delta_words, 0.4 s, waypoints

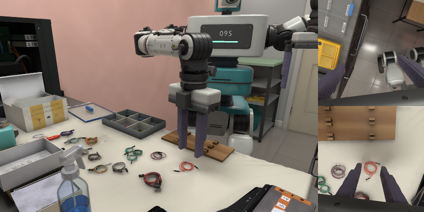R 84 278 500, 0 100 0, 64 0 -76, 46. L 489 150 685, 0 100 0, -97 0 24, 128. Camera 331, 0 31 95, 100 0 0

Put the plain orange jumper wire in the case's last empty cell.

R left 10 down 43 near 7 cw 5 L right 0 tipaway 0
